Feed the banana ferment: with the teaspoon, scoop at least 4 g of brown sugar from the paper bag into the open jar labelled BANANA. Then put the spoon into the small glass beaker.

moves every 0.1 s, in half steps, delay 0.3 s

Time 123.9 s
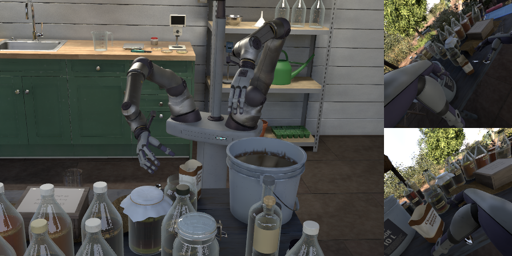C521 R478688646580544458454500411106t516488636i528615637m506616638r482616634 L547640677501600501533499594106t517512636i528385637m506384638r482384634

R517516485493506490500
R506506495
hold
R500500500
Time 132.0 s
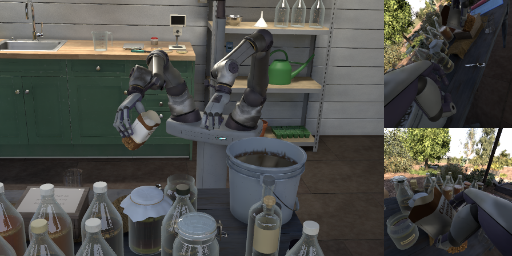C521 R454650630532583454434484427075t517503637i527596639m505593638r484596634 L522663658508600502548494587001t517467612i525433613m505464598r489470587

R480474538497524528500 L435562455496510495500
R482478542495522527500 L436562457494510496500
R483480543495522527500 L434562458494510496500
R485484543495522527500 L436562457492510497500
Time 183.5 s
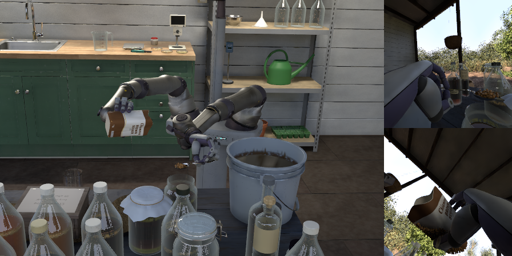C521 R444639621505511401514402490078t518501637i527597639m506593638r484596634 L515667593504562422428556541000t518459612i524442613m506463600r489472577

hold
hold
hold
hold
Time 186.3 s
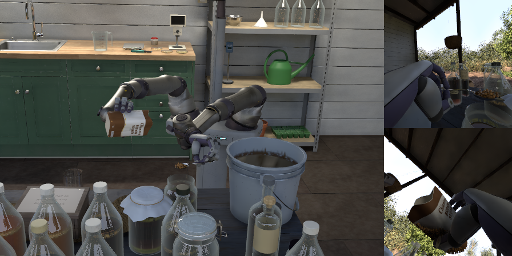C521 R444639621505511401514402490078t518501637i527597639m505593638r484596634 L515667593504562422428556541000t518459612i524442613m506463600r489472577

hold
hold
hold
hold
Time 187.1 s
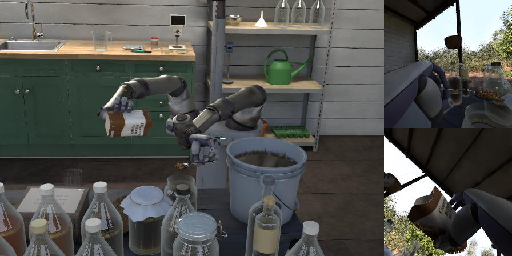C521 R444639621505511401514402490078t518501637i527597639m505593638r484596634 L515667593504562422428556541000t518459612i524442613m506463600r489472577

L501486497500508471500
L497488495502510466500
L497484495501510464500
L493486494501510464500
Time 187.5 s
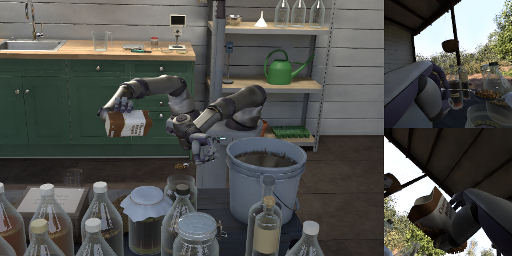C521 R444639621505511401514402490078t518501637i527597639m505593638r484596634 L515666593508561421436564543000t518459612i524442613m505463600r489472577

L493484494501510464500
L491486495501510464500
L491486495500510467500
L489486494501510469500
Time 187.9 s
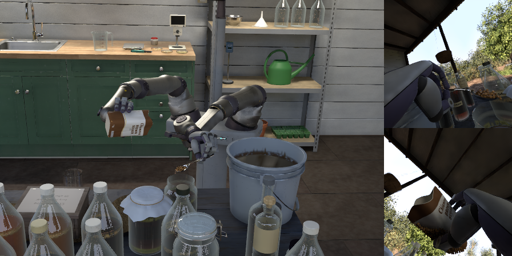C521 R444639621505511401514402490078t518501637i527597639m506593638r484596634 L515662592518559421458577548000t518459612i524442613m506463600r489472577

L487484495501510469500
L484486494501510469500
L486488493499508470500m500500502
L484488494501508469500
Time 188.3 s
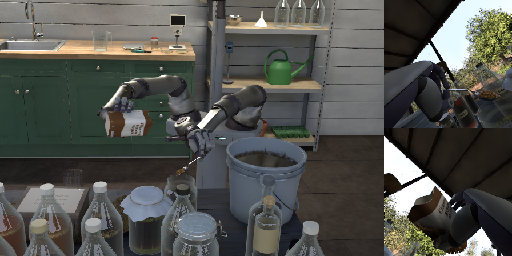C521 R444639621505511401514402490078t518501637i527597639m505593638r484596634 L513659591527554420483584551000t518459612i524442613m505463600r489472577

L483488497502508471500m500499502
L483490497500510471500m500498503
L482494495500510471500
L482494495500508471500m500499502
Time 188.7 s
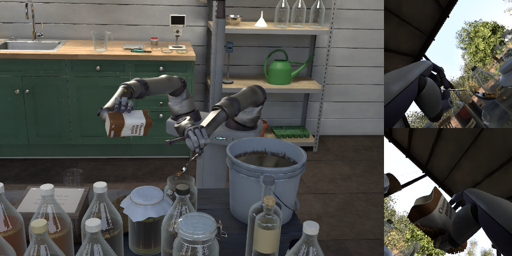C521 R444639621505511401514402490078t518501637i527597639m505593638r484596634 L510656589534547419507585552000t518459612i524442613m506464600r489472577

L483494497501508473500
L486494498501506479500m500500502
L490496498500504487500
L491500500500504491500
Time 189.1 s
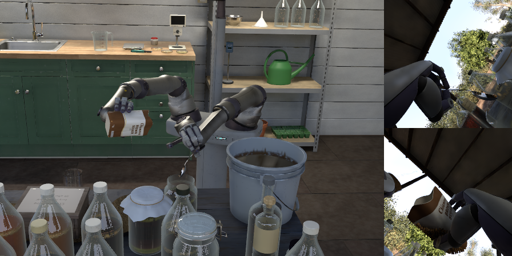C521 R444639621505511401514402490078t518501637i527597639m506593638r484596634 L506654588538539417529581551000t518459612i524442613m506463600r489472577

L499498498
hold
hold
hold
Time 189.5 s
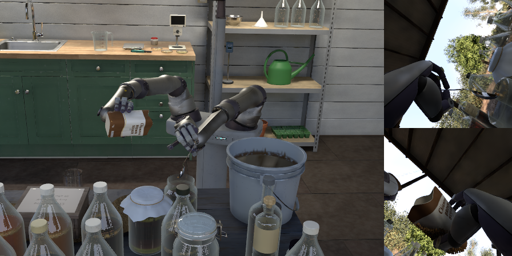C521 R444639621505511401514402490078t518501637i527597639m506593638r484596634 L504653588540535415540576551000t518459612i524442613m505464600r489472577

hold
hold
hold
hold
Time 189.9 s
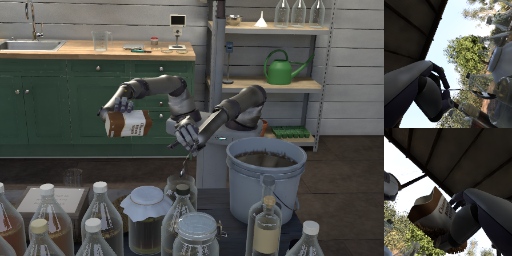C521 R444639621505511401514402490078t518501637i527597639m506593638r484596634 L504653588540535415541576551000t518459612i524442613m505464600r489472577

hold
hold
hold
hold
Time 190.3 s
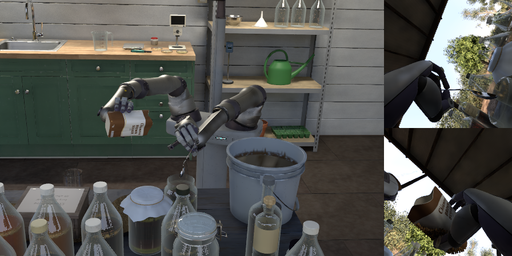C521 R444639621505511401514402490078t518501637i527597639m505593638r484596634 L504653588540535415541576551000t518459612i524442613m505464600r489472577

hold
hold
hold
hold
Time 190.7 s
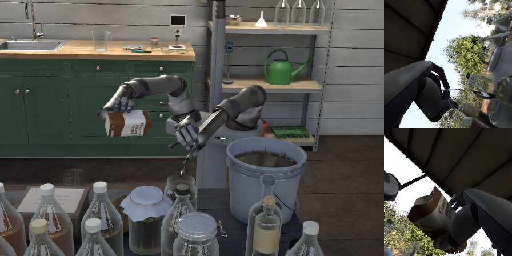C521 R444639621505511401514402490078t518501637i527597639m505593638r484596634 L504653588540535415541576551000t518459612i524442613m505464600r489472577

hold
hold
hold
hold
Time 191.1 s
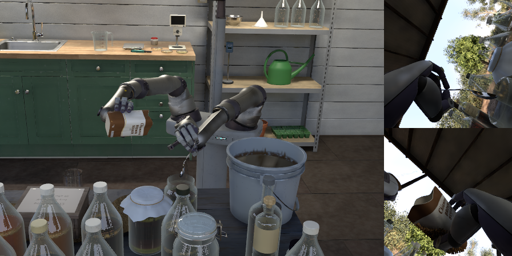C521 R444639621505511401514402490078t518501637i527597639m505593638r484596634 L504653588540535415541576551000t518459612i524442613m505464600r489472577

hold
hold
hold
hold
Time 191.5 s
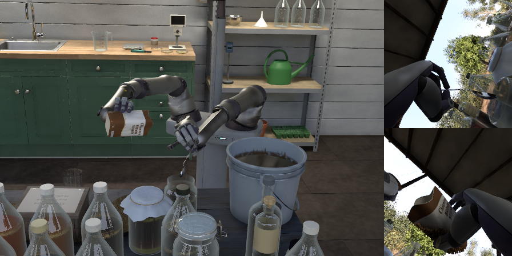C521 R444639621505511401514402490078t518501637i527597639m506593638r484596634 L504653588540535415541576551000t518459612i524442613m505464600r489472577

hold
hold
hold
hold
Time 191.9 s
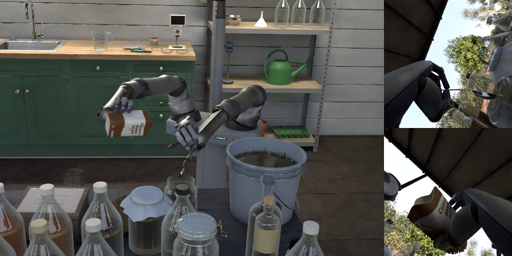C521 R444639621505511401514402490078t518501637i527597639m505593638r484596634 L504653588540535415541576551000t518459612i524442613m506464600r489472577

hold
hold
hold
hold
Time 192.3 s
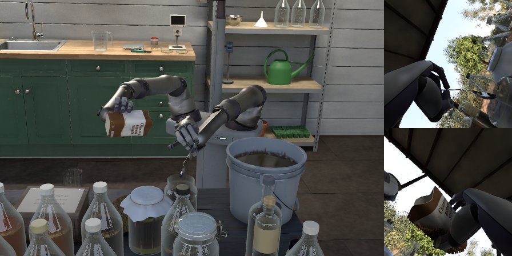C521 R444639621505511401514402490078t518501637i527597639m505593638r484596634 L504653588540535415541576551000t518459612i524442613m505464600r489472577

hold
hold
hold
hold
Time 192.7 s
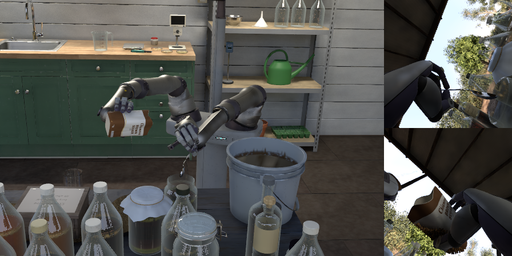C521 R444639621505511401514402490078t518501637i527597639m506593638r484596634 L504653588540535415541576551000t518459612i524442613m505464600r489472577

hold
hold
hold
hold
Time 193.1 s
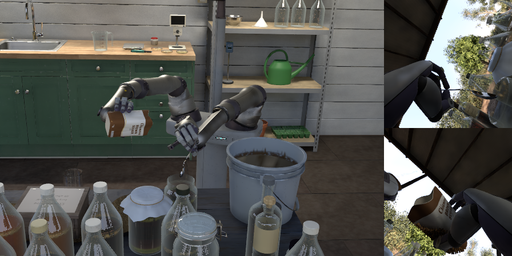C521 R444639621505511401514402490078t518501637i527597639m506593638r484596634 L504653588540535415541576551000t518459612i524442613m506464600r489472577

hold
hold
hold
hold
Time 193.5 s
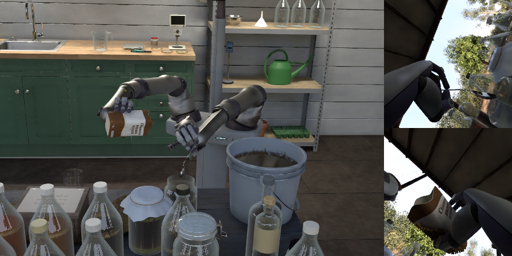C521 R444639621505511401514402490078t518501637i527597639m505593638r484596634 L504653588540535415541576551000t518459612i524442613m506464600r489472577

hold
hold
hold
hold
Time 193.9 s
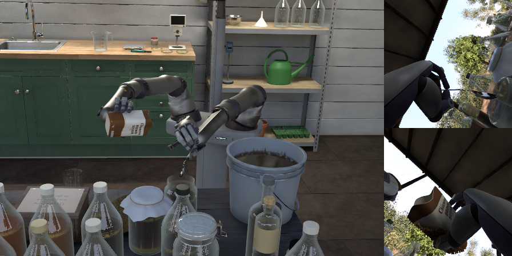C521 R444639621505511401514402490078t518501637i527597639m506593638r484596634 L504653588540535415541576551000t518459612i524442613m506464600r489472577

hold
hold
hold
hold
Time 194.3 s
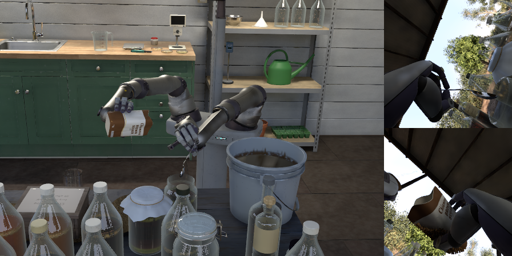C521 R444639621505511401514402490078t518501637i527597639m505593638r484596634 L504653588540535415541576551000t518459612i524442613m506464600r489472577

hold
hold
hold
hold
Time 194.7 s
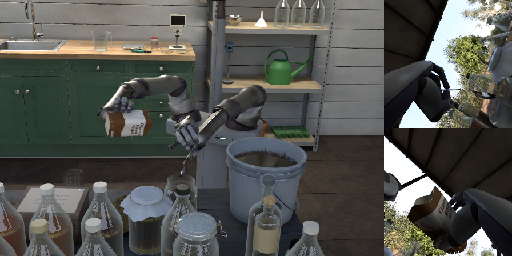C521 R444639621505511401514402490078t518501637i527597639m505593638r484596634 L504653588540535415541576551000t518459612i524442613m505464600r489472577

hold
hold
hold
hold
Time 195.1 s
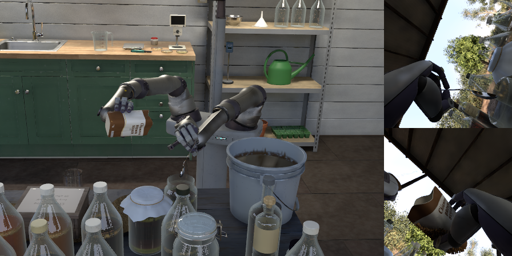C521 R444639621505511401514402490078t518501637i527597639m505593638r484596634 L504653588540535415541576551000t518459612i524442613m506464600r489472577

hold
hold
hold
hold
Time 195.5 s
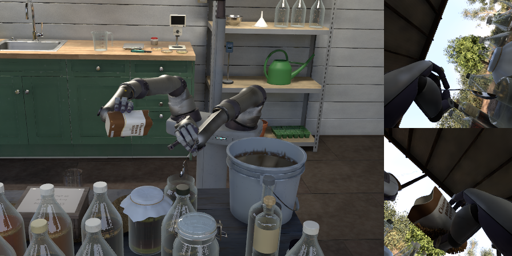C521 R444639621505511401514402490078t518501637i527597639m506593638r484596634 L504653588540535415541576551000t518459612i524442613m506464600r489472577

hold
hold
hold
hold
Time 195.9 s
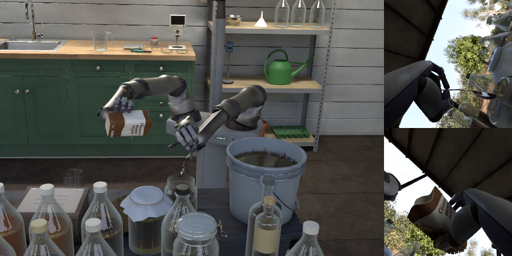C521 R444639621505511401514402490078t518501637i527597639m506593638r484596634 L504653588540535415541576551000t518459612i524442613m506464600r489472577

hold
hold
hold
hold
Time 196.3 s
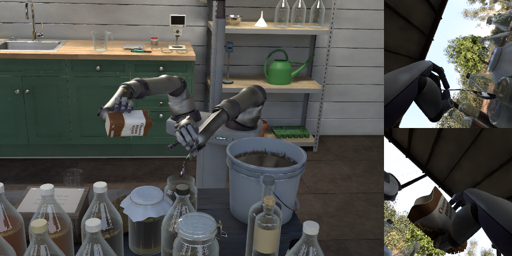C521 R444639621505511401514402490078t518501637i527597639m506593638r484596634 L504653588540535415541576551000t518459612i524442613m505464600r489472577

hold
hold
hold
hold
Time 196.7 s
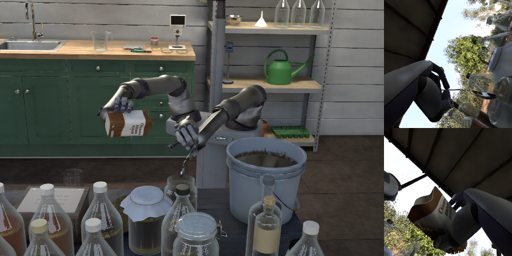C521 R444639621505511401514402490078t518501637i527597639m506593638r484596634 L504653588540535415541576551000t518459612i524442613m505464600r489472577

hold
hold
hold
hold
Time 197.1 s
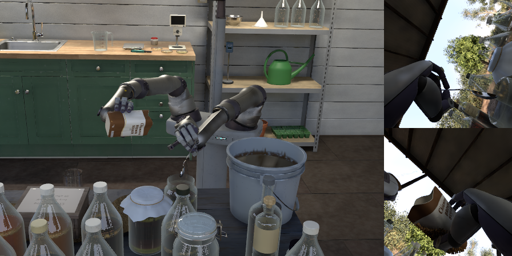C521 R444639621505511401514402490078t518501637i527597639m506593638r484596634 L504653588540535415541576551000t518459612i524442613m506464600r489472577

hold
hold
hold
L498496505500498504500
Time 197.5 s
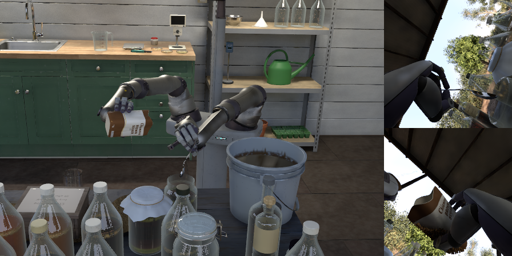C521 R444639621505511401514402490078t518501637i527597639m505593638r484596634 L504653588540535415541576551000t518459612i524442613m506464600r489472577

L497490512501498513500
L495482522504496522500
L495476531506494528500
L490478540509492533500
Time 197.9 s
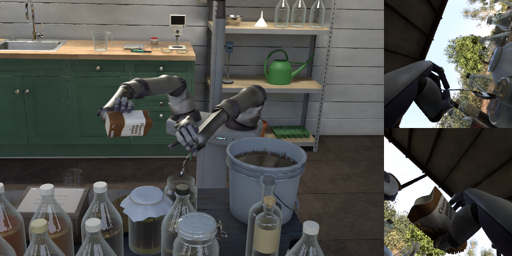C521 R444639621505511401514402490078t518501637i527597639m505593638r484596634 L504653588540535415540576551000t518459612i524442613m505464600r489472577

L495480542508492536500
L493484547508492536500
L496486548508492536500
L492490550506492537500
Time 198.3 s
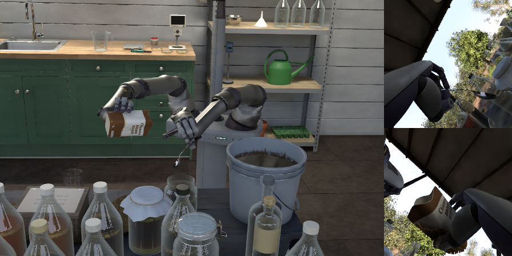C521 R444639621505511401514402490078t518501637i527597639m506593638r484596634 L503649595535546418521581555000t518459612i524442613m506464600r489472577

L493492552506490537500
L491492553508492536500
L491492553508492536500m500499503
L490494553508492536500m500498503
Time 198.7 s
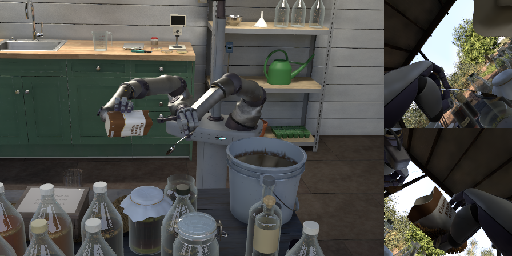C521 R444639621505511401514402490078t518501637i527597639m506593638r484596634 L501647605524558422496581559000t518459612i524442613m505464600r489472577

L486494555506492537500
L484494556506492537500
L478494552507494534500
L470496536505498524500
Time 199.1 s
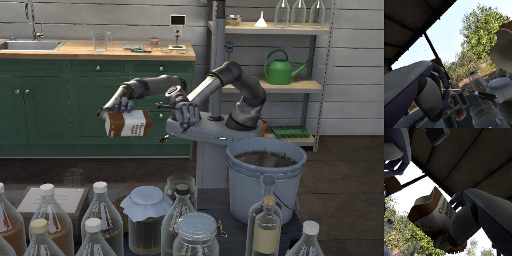C521 R444639621505511401514402490078t518501637i527597639m505593638r484596634 L498646617511567426471573562000t518459612i524442613m506463601r489472577

L463498520503500516500
L456502501504504505500
L451502485503506496500
L455506479500506496500
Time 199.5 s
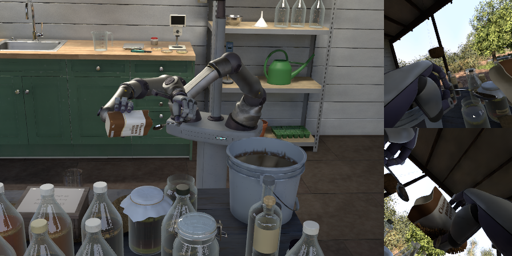C521 R444639621505511401514402490078t518501637i527597639m505593638r484596634 L493644627497570429452561562000t518459612i524442613m506463601r489472577

L456506481500506496500
L458504482
L462502485499504498500
L467500487
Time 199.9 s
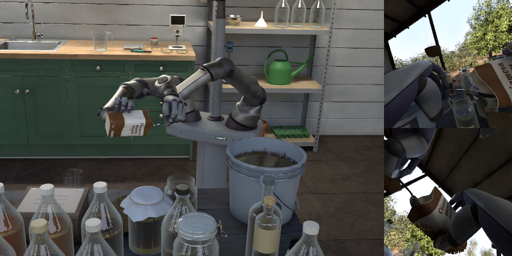C521 R444639621505511401514402490078t518501637i527597639m505593638r484596634 L483645626494572430453560565000t518459612i524442613m505463601r489472577

L469500486
L472502487498502505500
L476504491498502510500m500499502
L482504495497500517500m500500502
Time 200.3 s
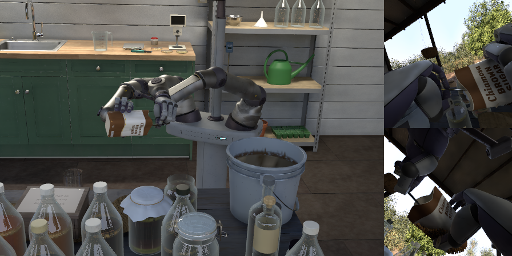C521 R444639621505511401514402490078t518501637i527597639m505593638r484596634 L475646622494572431456560567000t518459612i524442613m506463601r489472577

L488506499497498521500
L501502502496496524500
L508500507496496524500
L515498513499494521500m500499503
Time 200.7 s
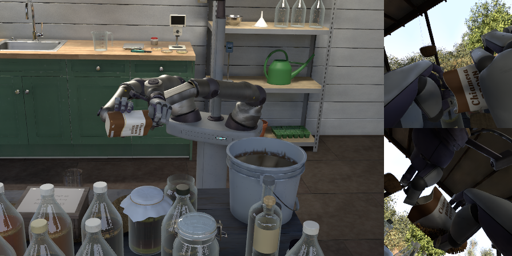C521 R444639621505511401514402490078t518501637i527597639m506593638r484596634 L469647620488571430452557567000t518459612i524442613m506463601r489472577

L519496513501492517500m500498503
L523494516504490514500
L525492519504488509500
L527494520503488505500
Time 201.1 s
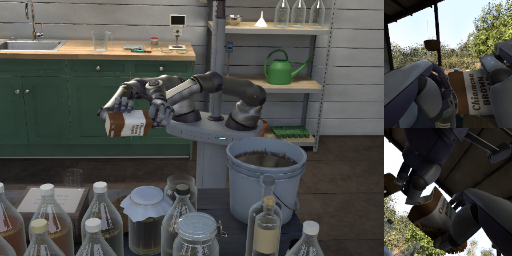C521 R444639621505511401514402490078t518501637i527597639m506593638r484596634 L470647621479566428441550563000t518459612i524442613m506464601r489472577

L526496519504490503500
L522498514503494501500
L513500509500496500500
L508500503
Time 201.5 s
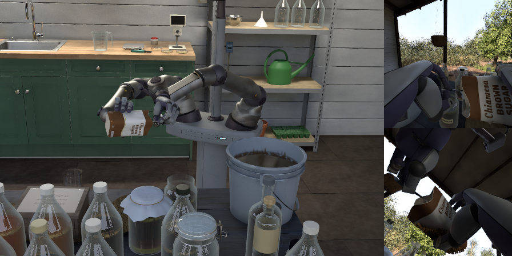C521 R444639621505511401514402490078t518501637i527597639m506593638r484596634 L475645625480565427432544559000t518459612i524442613m505463601r489472577

hold
hold
hold
hold
